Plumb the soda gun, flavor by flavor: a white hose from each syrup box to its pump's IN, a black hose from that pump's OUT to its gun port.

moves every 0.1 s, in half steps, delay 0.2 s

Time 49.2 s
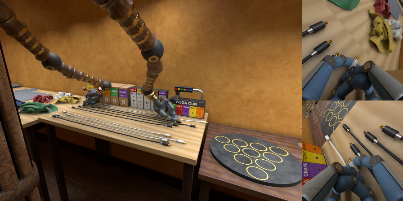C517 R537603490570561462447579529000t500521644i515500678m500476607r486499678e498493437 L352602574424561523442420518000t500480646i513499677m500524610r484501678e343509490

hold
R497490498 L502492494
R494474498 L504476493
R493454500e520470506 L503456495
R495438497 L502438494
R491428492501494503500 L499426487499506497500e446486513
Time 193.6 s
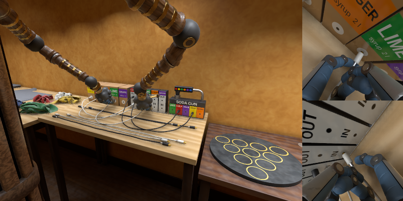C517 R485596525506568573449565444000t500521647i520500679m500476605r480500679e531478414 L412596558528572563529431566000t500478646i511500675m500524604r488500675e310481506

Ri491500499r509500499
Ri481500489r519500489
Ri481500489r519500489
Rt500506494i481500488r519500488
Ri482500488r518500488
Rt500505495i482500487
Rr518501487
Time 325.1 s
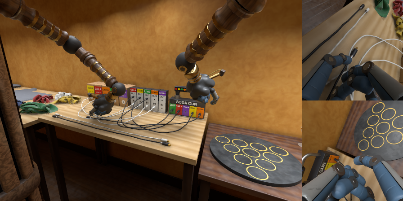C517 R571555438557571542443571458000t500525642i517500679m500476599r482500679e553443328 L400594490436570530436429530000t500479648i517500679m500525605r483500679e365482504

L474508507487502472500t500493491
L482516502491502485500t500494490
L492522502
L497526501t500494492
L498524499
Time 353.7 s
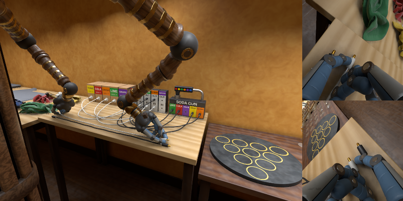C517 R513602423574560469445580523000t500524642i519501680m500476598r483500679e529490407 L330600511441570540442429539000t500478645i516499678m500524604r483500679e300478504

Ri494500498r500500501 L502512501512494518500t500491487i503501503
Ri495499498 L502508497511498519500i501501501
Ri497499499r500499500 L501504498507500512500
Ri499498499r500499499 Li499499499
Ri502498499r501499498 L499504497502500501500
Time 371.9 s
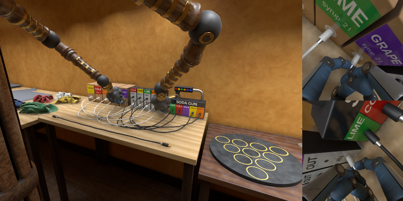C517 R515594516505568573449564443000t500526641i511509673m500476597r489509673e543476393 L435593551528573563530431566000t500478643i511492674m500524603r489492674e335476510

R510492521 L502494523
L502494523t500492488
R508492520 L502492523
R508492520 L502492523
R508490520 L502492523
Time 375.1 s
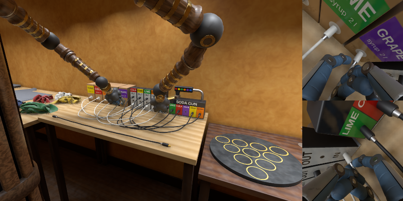C517 R513595513506568573449565444000t500523647i516500674m500476599r484499674e543478390 L434594549528572563529431566000t500477643i517500679m500525602r482500679e333477510

Ri496500502r503500502
Ri492500500m500500510r508501500 Lt500492487
Ri495500501r505501501
R498498499t500501499i499500502r501500502
Ri501500503r499500503 Lt500492489
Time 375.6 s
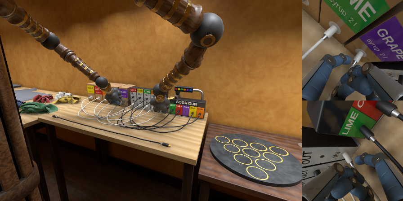C517 R513595513506568573449565444000t500523646i517500676m500475599r483500676e543478390 L434595549528572563529431566000t500477643i517500679m500524603r482500679e333477510

Rt500501500m500500511 Lt500492490
Rt500501500 Lt500492490
Rt500501501
hold
R496484492t500502496 L496484492e504488505
R490460482 L490460482t500492487
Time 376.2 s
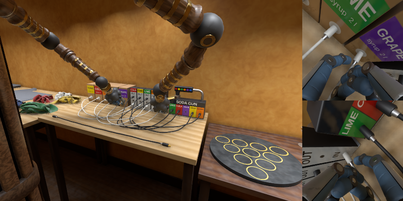C517 R513595513506568573449565444000t500521649i517500679m500475600r482500679e543478390 L434595549528572563529431566000t500477644i517500679m500524602r482500679e333477510

R483436467t500503495 L485436469
R477418454 L479422455
R475412443 L471416445t500492489
R475416433t500502498 L462418442t500492490
R476434431494512498500t500502499 L449434443497488501500t500492490
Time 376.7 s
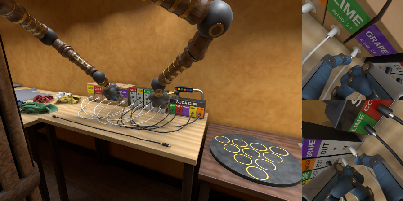C517 R510580505506568573449565444000t500522647i517500679m500475600r483500679e550465383 L430580541529572563529431566000t500477643i517500679m500525602r482500679e326467513

R479458441485530497500 L437458447492468502500
R480480446479542496500t500502499 L426478452487456501500
R483492446477548495500t500502499 L417492455486450503500t500492487e476528489
R485496442477548492500 L411500456486448503500e475532486
R487496439477548492500t500503495 L411502454488448504500
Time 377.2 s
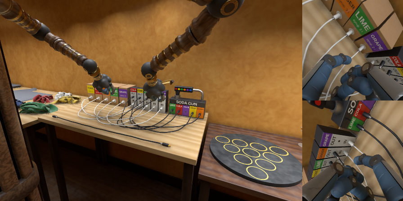C517 R506568488523575562438561450000t500521649i517500679m500475600r483500679e551456386 L414567527513576563513435575000t500477644i517500679m500524603r482500679e316466512

R487498436476550494500 L411502454491448503500t500492489
R488502437476550494500 L414504453493448503500t500492490
R490506436477550492500 L416510457499448504500t500492490
R489508433482550491500m500500510 L419514459503448507500
R489510426488552490500t500502498 L424516460506448509500
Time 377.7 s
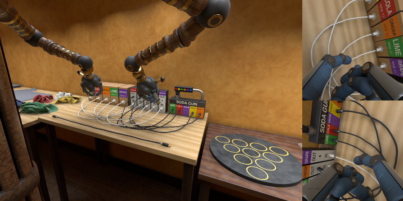C517 R504568470548583529423556469000t500522647i517500679m500475601r483500679e545465396 L389568515484582555476443578000t500477644i517500679m500525602r482500679e307477506

R488516416493552488500 L424518460508446510500t500492487e502544479
R489520411497554486500t500502499e472570499 L425520458509446508500e513512499
R492524411498554484500t500502499e476544515 L425522461509448508500m500501508e520488513
R493530416498552484500t500502500e479514536 L428526465508450510500t500492489e522484514
R494536422497552486500e479500546 L431534467508454510500t500492490e522490510
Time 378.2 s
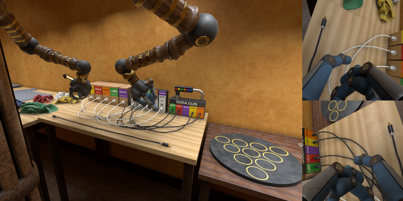C517 R502571448562579497421562503000t500521649i517500679m500475601r483500679e539480397 L368572504455577545447436555000t500477643i517500679m500524602r482500679e306484503

R492546428495542485500t500503495e473496556 L435546467508462513500t500492490e533492512
R490556431492528480500e461498575 L438556467508474517500e557490518
R491566437490518479500e446508582 L442562469508482520500e573494517
R494574443490514479500t500503496e444536556 L448566473508486520500t500492487e558522500
R496558459491510485500 L461554479507490514500e530536486
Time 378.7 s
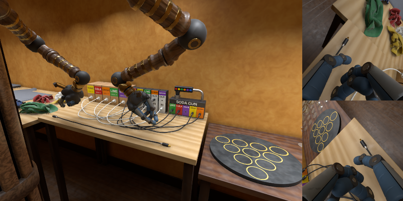C517 R500583427568567471438574526000t500521648i517500679m500475601r483500679e531480413 L349584495433567534441425530000t500477644i517500679m500524603r482500679e318481507

R495528478t500502498 L482526488503494507500
Lt500492489
Rt500502499 Lt500492490
Rt500502499m500500510 L499500497
Rt500502499
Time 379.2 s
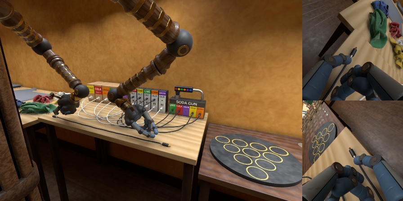C517 R500592420572559464447581526000t500521648i517500679m500475601r483500679e526486415 L342593492426559532446419523000t500477643i517500679m500524602r482500679e321486505

R500500500501500498500 Lt500492489
Rt500503495 Lt500492488
R501500498t500504494 L499500497t500492487
Lt500492488
Rt500503496
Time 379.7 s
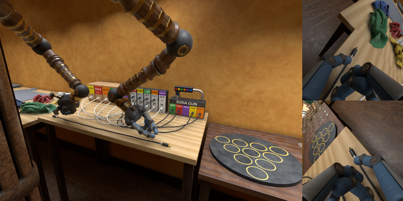C517 R500593420572559464447581526000t500521649i517500679m500475602r483500679e525486416 L342593492426559532446420524000t500477643i517500679m500524602r482500679e321486505

L501498498t500492489
R503500495t500502498 L496500499t500492490
R528510483 L469508511
R556520470502502501500t500502499 L441516524t500492489
R561526466 L436522528t500492487
R550526471t500502499m500500510 L444524523
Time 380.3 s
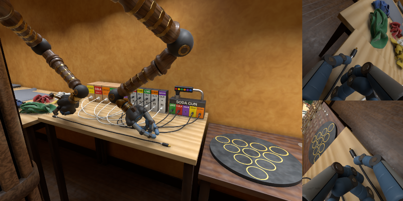C517 R505595418572559464447581526000t500521648i517500679m500475601r483500679e529485412 L338594493426559532446419524000t500477644i517500679m500524603r482500679e317485505

R528524483 L465522513
R512522493t500504495 L485520505t500492489m500501508
R501522498t500504494 L497520501
R498520499 L501520498t500492490
R498514499t500505492
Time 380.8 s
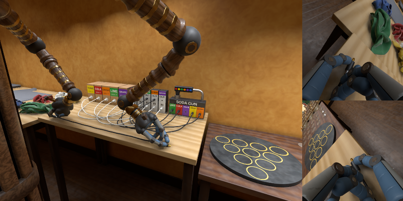C517 R514601413572559464447580527000t500520649i517500679m500475602r483500679e531486408 L328601498426559532446419524000t500477643i517500679m500524602r482500679e313485504

R498512499t500508488m500500510 L502506497
Rt500510485 Lt500492487m500501508
Rt500513480m500500509
Rt500516476r501500499 Li488500497r512500497
Rt500518472 Li481500489m500501509r519500489
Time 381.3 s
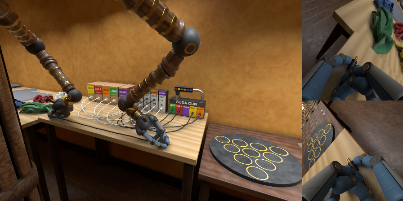C517 R514602413572560464446580527000t500519647i517500679m500474604r483500679e531486407 L328602498426560532445420523000t500478643i517500679m500524603r482500679e313486504

Lt500491489i481500488r519500488
Rt500517472 Lt500491490i481500488r519499488
Rt500517472r500500501
R492508502498500499500i500501500m500499508 Lr518499490
Rt500517472 Lt500491487
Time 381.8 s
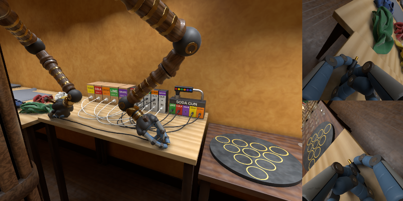C517 R515602413571560464446580527000t500522644i517500679m500475604r483500678e531486407 L328602498427560532445420524000t500478644i515500679m500525603r485501678e313486504

hold
R492510502t500517472
Rm500499508
Rt500516473i500499500 L502504497
hold
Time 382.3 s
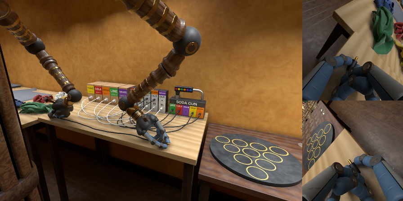C517 R515602413571560464446580527000t500523643i517500679m500476603r483500679e531486407 L328602498427560532445420524000t500478643i515500679m500525602r485500678e313486504

Rt500516474
Rt500516473
Ri481500489m500499508r519500489
Rt500516472
Ri481501488r519500488
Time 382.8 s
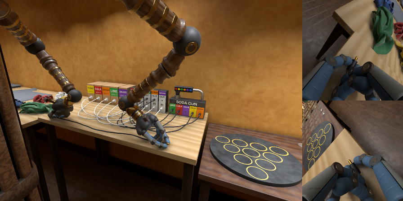C517 R514602413571561464446579527000t500523643i516500678m500476602r484500679e531486407 L328602498426560532445420524000t500478643i515500679m500525603r485500678e313486504

Rt500516473i481501488r519500488
Rt500516474
hold
hold
hold
hold
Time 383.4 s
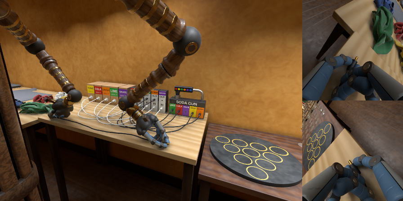C517 R515602413571561464446579527000t500523642i515500677m500476603r486501678e531486407 L328602498426560532445420524000t500478643i515500679m500525603r485500678e313486504

hold
R489496502 L506490494
R488478504 L509474494
R492458502t500500501m500499507 L507456497
R494442501t500500501 L506444499e496464517
R502424516501494503500e521442511 L510426511499506497500e492442523
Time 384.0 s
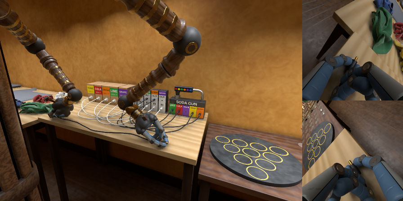C517 R513599414571560464446580527000t500524641i515501677m500477603r486501678e532484408 L329599498426560532445420524000t500477643i515500679m500525602r485500678e312483505

R509410534502488508500t500503493m500498507e529418514 L519412526497512493500t500492490e487422527
R514402548503484509500t500505490 L524404540494516491500t500492488e482408527
R517400554504482512500t500506488m500499508 L529400547492518490500e479398525
R519396558504480512500t500503501m500500509 L531398551493520488500e478392519
R520398556504478512500 L533402548493520488500t500492489e477392513
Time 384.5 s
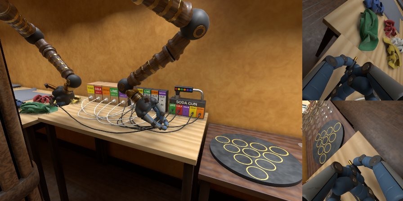C517 R515577422570566473439575523000t500521643i515501677m500475603r486501678e540461409 L334576505433565536443424532000t500477642i513500678m500525603r486500678e307461512

R524404561504478512500m500500509 L541410539492520487500t500492490
R526412562503478514500t500507489 L554418531493522488500
R525438550503474509500t500507489 L574434518496528492500
R523468534502472504500t500507489 L595450505498532496500
R517486521502472501500 L609470487498532499500e583490519
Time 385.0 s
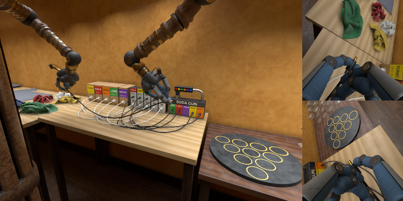C517 R521551440565575489426566511000t500521646i515501677m500476604r486501678e546434404 L347552516450574544444433549000t500477644i513500678m500525602r486500678e305437514

R515492514502472501500 L614486476500530500500e601502518
R512496510500474500500 L613498469500528500500
R511496509500476500500e511492476 L613500469501528498500
R510494511500476500500e516512460 L612500468501528498500
R510496511500474500500e521520449 L610502467500528500500
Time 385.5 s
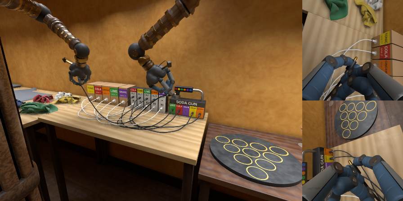C517 R526548446565576507425565492000t500522645i515501677m500475603r486501678e548427400 L378547512464576555459435564000t500477644i513500678m500525602r486500678e330438518

R511498512502474501500e518516450 L612502468500528500500
R514500512502476501500e514498461 L613500469501528498500
R514502512503474499500e512502460 L611502470499528497500
R512500515501474498500e515512452 L610502471499528497500
R512498515500476500500e510506459 L611500470501530498500
